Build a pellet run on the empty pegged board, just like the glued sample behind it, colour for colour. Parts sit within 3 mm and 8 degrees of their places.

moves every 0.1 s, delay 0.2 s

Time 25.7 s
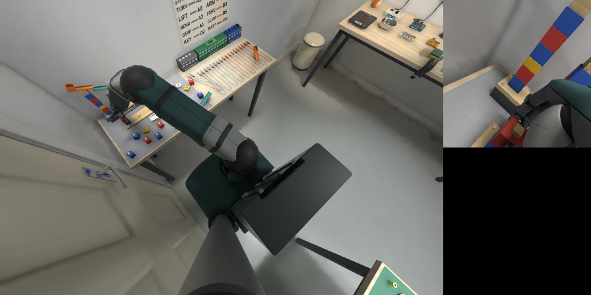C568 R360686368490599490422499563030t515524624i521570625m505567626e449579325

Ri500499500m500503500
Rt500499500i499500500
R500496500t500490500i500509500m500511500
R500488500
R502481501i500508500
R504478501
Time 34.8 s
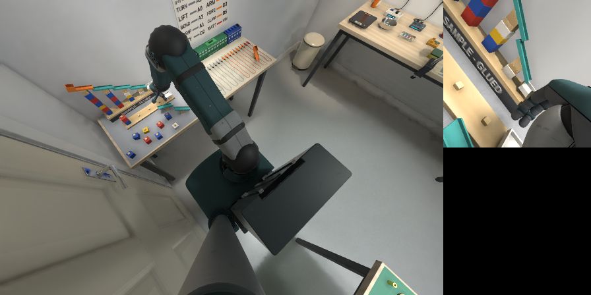C568 R410682400502599512423493564051t515514625i521580625m504580625e470562338

R494498443492502504500
R496499442492502503500
R498501442492501503500
R501503443493501503500
R504504443494499502500
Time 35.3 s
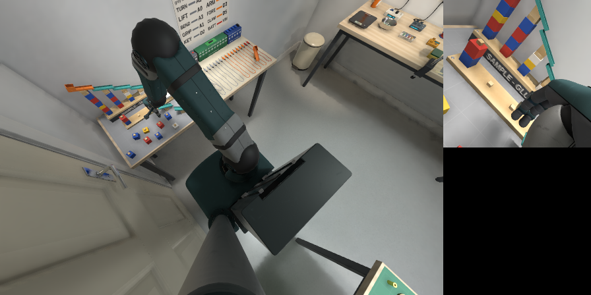C568 R407681369494600499425497566051t515514625i521580625m504580625e469554325

R505505449495497501500
R505505461497497500500
R503504475498497500500
R501502488
hold
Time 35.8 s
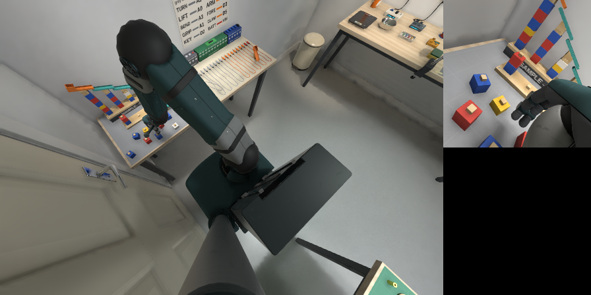C568 R410683347493599492423500564051t515514625i521580625m504580625e468550318

hold
R499500500500500500500
hold
R500502500t500506500i500495500m500495500
R500509500503495498500
R500518500505491496500i500495500m500495500
R500522500504492497500t500504500i500498500m500499500
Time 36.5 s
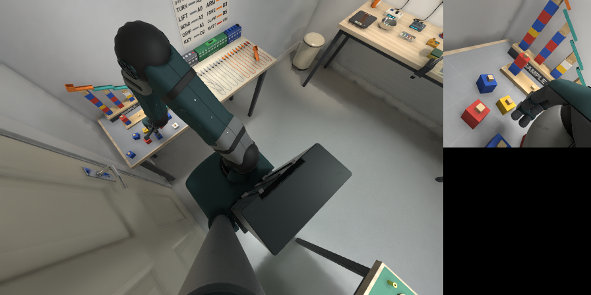C568 R409684345493599492422500563047t515516625i521578625m504578625e466551317

R500521500503495498500t500509498i500495499m500498499
R500517499t500502500i500498500m500499500
R500513499501499500500t500508498i500493499m500496499
R500507500t499500500i501500500m500500501
Rt500508498i500495499m500497499
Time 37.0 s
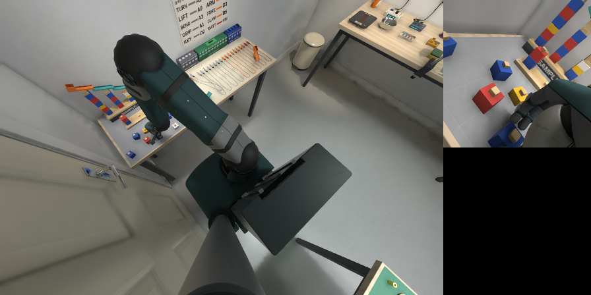C568 R410695345498600497416500554034t516524624i521572625m504574625e460559320

Rt501514497i500492498m500496499
Rt502517496i499489498m500494499
Ri500489497m500495499
Rt502514496i499487497m500495499
Rt502515496m500495499
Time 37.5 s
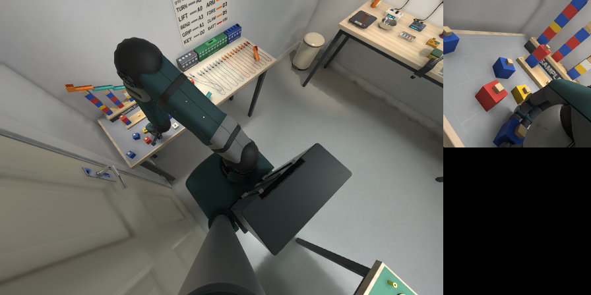C568 R410696345498600498416499554025t515530623i521570625m504570624e460559321

hold
hold
R500491500
R499480502
R493472511500502500500
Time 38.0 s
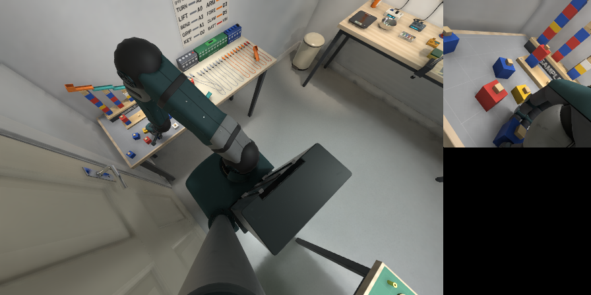C568 R410695345498600498416500554025t515529623i520569625m504569625e461558320

R485471523499504500500
R478481537499505500500
R473492548500507501500
R473498555500507501500
R475500557500507501500
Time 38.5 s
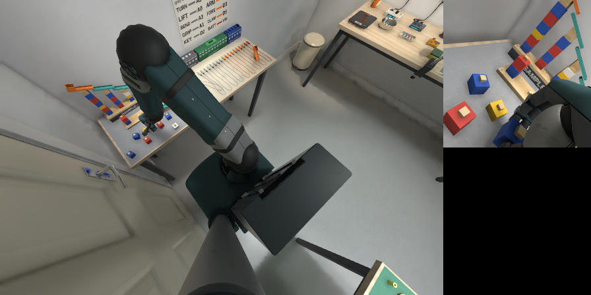C568 R402683357497600497419500559025t515529623i520569625m504569625e464555322

R478500557500508502500
R481501556500507502500
R486506546500505501500
R491510532500503501500
R496507516501502501500
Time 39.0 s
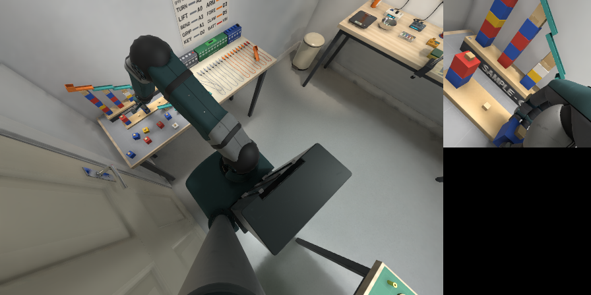C568 R390683384495600496427499569025t515529623i520569625m504569625e462566332

hold
R501500501
hold
hold
hold
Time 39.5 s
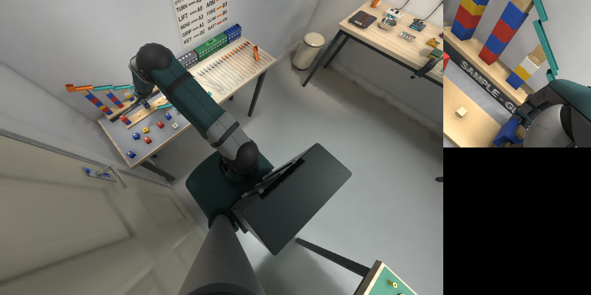C568 R387686392495600497430499571025t515529623i520569625m504569625e460572336

R500505501501499499500
R500510501501498498500
R500511501
R500509500
R500506500501499500500
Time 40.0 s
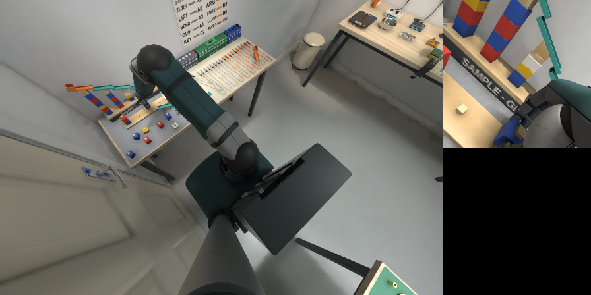C568 R388689393496600497428499570025t515529623i520569625m504569625e460574337

R501506500
R501507500500500500500t501516495i500488497
R500509500
hold
hold
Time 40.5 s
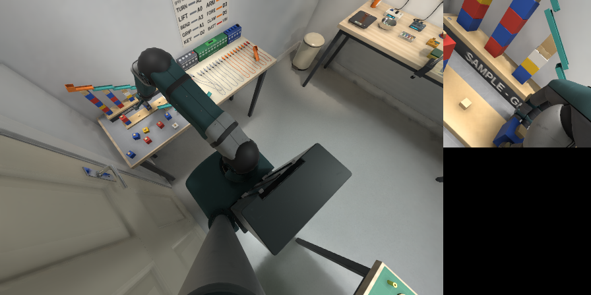C568 R388692393496600498428499569025t515529623i521569625m504569625e459577338

R500500500
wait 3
Rt500514496i500491498
R500501500t500506499i500496500m500499500
R501502501t500499500i500501500m500501500
Rt500497500i500502500m500503500
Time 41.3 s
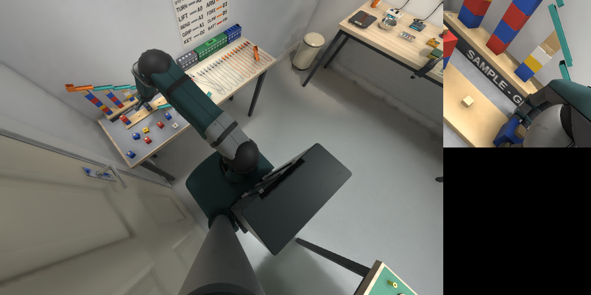C568 R388693393496600498428499569025t515528624i521568625m504568625e459577337

Rt500498500
Ri500501500
R500499500t500497500i500503500m500502500
R500493500t500492500i500505500m500505500
R500486499i500505500
R500480498t500494500i500504500m500504500
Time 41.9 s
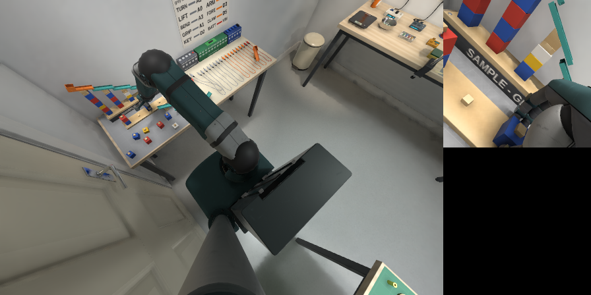C568 R388693393496600498428499569033t515524624i521572625m504572625e459576337

R500478496499501501500
R499479485498502502500t500498500
R498482471496503504500
R499489459494506506500
R501496450492508508500t500499501
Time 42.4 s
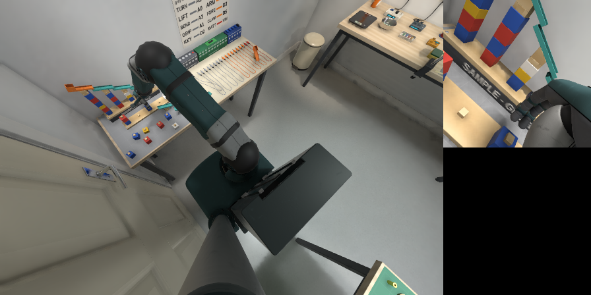C568 R387683388494600496429498571045t515517624i521577625m504577625e462567332

R502503447492508509500
R503507448492506508500
R504509457494503505500
R503508469497500502500
R501505482498499501500
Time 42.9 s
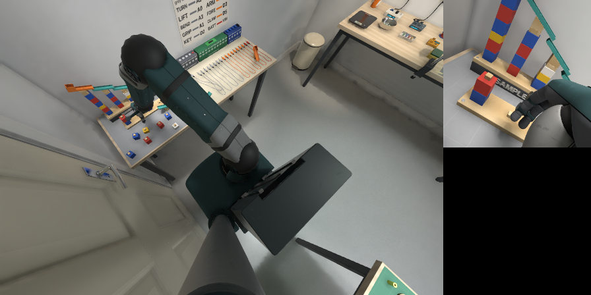C568 R388682362478596484439499579046t515516625i521577625m504577625e461559323

R500502492
hold
hold
R500509500t500504500i500497501m500497501
R500518500500500500500t500506499i500498500m500499500
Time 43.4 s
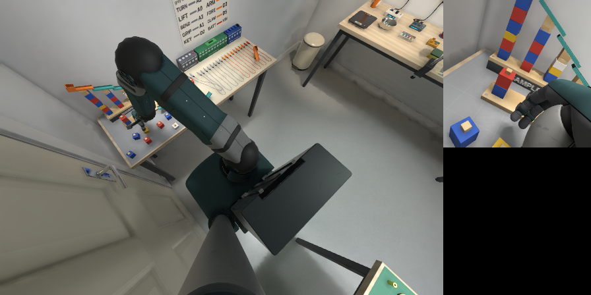C568 R389684355477596482438500579046t515516625i521577625m504577625e460559321

R500522500t500503499i500497500m500498500
R500520500t500507499i500496499m500498499
R500516500t500502500i500496500m500496500
R500512500501499499500t500505500m500499500
R499507500505492495500t500500501m500497501
